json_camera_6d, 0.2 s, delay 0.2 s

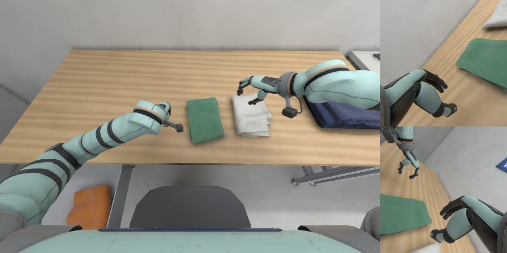R 190 -100 475, -18 33 93, -69 -72 12, 35, tips 13 15 104, 18 63 105, 4 63 105. L -89 -30 544, 0 44 90, -3 90 -44, 37, tips 13 -14 104, 18 -64 105, 3 -64 106. Base. Head 0 53. Camera 1352, 0 -50 -87
{"right": {"position": [0.190, -0.100, 0.475], "rotation": [-0.706, 0.614, -0.352, -0.685, -0.718, 0.122], "gripper": 0.035, "thumb": [0.013, 0.015, 0.104], "index": [0.018, 0.063, 0.105], "middle": [0.004, 0.063, 0.105]}, "left": {"position": [-0.089, -0.030, 0.544], "rotation": [1.000, 0.027, -0.012, -0.030, 0.899, -0.438], "gripper": 0.037, "thumb": [0.013, -0.014, 0.104], "index": [0.018, -0.064, 0.105], "middle": [0.003, -0.064, 0.106]}, "base": [0.000, 0.000, 0.000], "head": [0.000, 0.920]}

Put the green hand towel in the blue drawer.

{"right": {"position": [0.190, -0.100, 0.475], "rotation": [-0.706, 0.615, -0.352, -0.685, -0.718, 0.121], "gripper": 0.035, "thumb": [0.013, 0.015, 0.105], "index": [0.018, 0.063, 0.105], "middle": [0.004, 0.063, 0.105]}, "left": {"position": [-0.009, -0.017, 0.548], "rotation": [0.999, -0.038, 0.021, 0.043, 0.932, -0.359], "gripper": 0.037, "thumb": [0.013, -0.014, 0.104], "index": [0.018, -0.064, 0.105], "middle": [0.003, -0.064, 0.106]}, "base": [0.000, 0.000, 0.000], "head": [0.000, 0.920]}
